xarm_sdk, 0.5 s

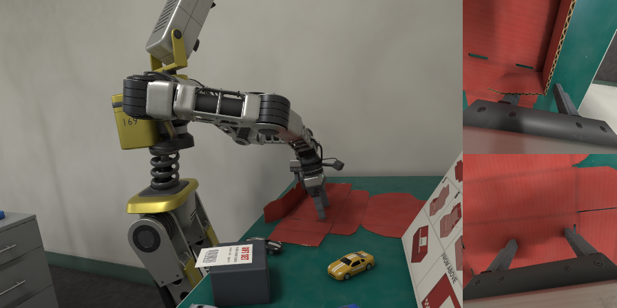R 459 57 16, 18 -4 -98, -23 -97 0, 96. L 425 276 19, -1 0 -100, -94 35 0, 57. Base. Camera 365 -880 379, -19 97 -16, 98 17 -13
right.set_servo_cartesian([458.8, 56.5, 16.4, -180.0, -10.6, -13.4])
right.set_gripper_position(741)
left.set_servo_cartesian([424.7, 276.2, 18.6, 179.8, -0.4, -110.7])
left.set_gripper_position(443)
base.move(0.0, 0.0, 0.0)

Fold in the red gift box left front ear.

right.set_servo_cartesian([458.6, 55.2, 12.5, -180.1, -10.6, -12.6])
right.set_gripper_position(742)
left.set_servo_cartesian([405.1, 212.5, 18.3, 179.8, -0.2, -110.7])
left.set_gripper_position(65)
base.move(0.0, 0.1, 0.0)
